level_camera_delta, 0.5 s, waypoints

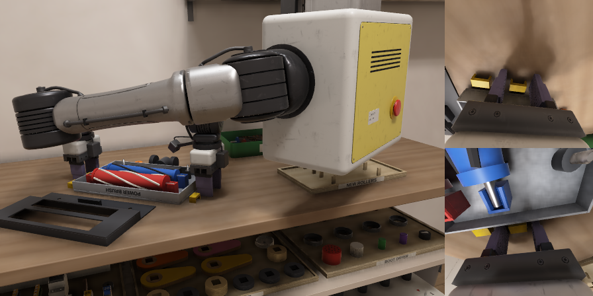R -43 339 862, 0 100 0, 35 0 94, 44. L -390 339 988, 0 100 1, 34 -1 94, 43. Base. Camera 352, -1 27 96, 100 3 0

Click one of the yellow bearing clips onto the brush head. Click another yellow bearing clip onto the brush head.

R500500500500500500460 L500499500500500500460 B500500500
